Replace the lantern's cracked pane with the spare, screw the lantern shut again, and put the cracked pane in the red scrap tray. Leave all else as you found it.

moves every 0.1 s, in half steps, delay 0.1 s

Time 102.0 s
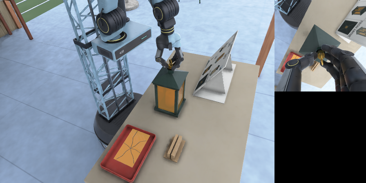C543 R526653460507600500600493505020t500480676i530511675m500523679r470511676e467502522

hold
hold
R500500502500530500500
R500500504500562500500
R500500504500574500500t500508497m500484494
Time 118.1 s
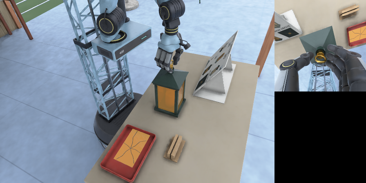C543 R527654461500600500423500436040t500467676i530530678m500531678r470530678e476504525

R500458500t500493500i500507500m500507500r500508500
R498430500t500490500i500510500m500510500r500510500
R498412500500496500500t500488500i500511500m500511500r500511500
R493400505500486500500i500509500m500509500r500509500
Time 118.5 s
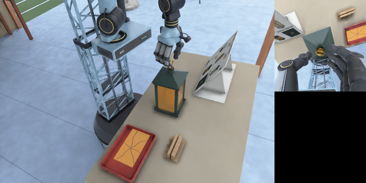C543 R526643461500600500424500436055t500460676i530538678m500538678r470539678e469502528

R489398513500472500500t500494500
R482412518502460500500
R480428520502452502500r500501500
R482448520502452502500
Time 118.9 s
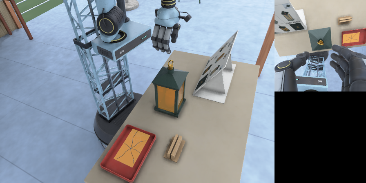C543 R523623464501600500440500420069t500453676i530545678m500545678r470545678e452500534

R484460520502456502500
R484466518502458500500
R484470516502462500500
R484478514500470500500
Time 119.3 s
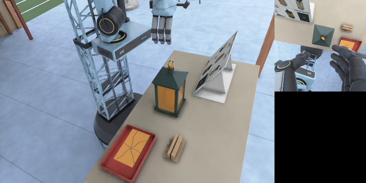C543 R520615468500600500469500405069t500453676i530545678m500545678r470546678e441500538

R491484511500478500500
R495492506502488502500
R498496502502496502500
hold
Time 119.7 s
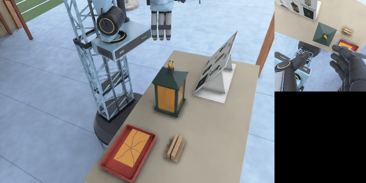C543 R518612470500600500483500402069t500453676i530545678m500545678r470546678e436500539

R500500500
hold
hold
hold
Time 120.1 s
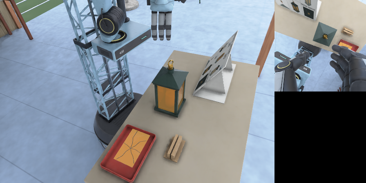C543 R518612470500600500483500402069t500453676i530545678m500545678r470546678e436500539

hold
hold
hold
hold
